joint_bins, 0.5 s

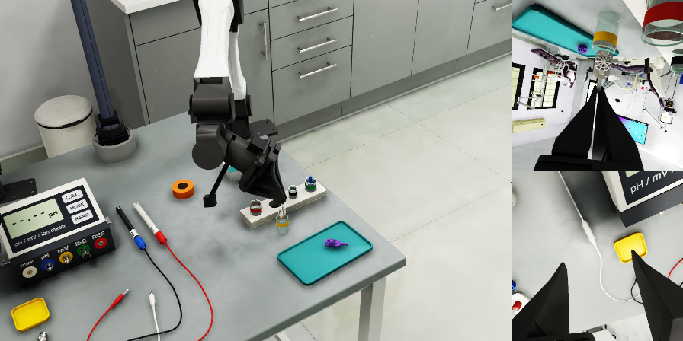R joints -1 23 75 80 89 3, 398 -297 127, 3 3 -100, 7 100 3, 75. L joints 24 12 110 41 147 69, 439 263 86, 49 70 -53, -82 57 0, 4. Camera 1312 -69 854, -76 25 -60, 35 93 -6

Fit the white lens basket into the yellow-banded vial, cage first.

128 128 128 128 128 128 255 130 136 136 117 129 130 6
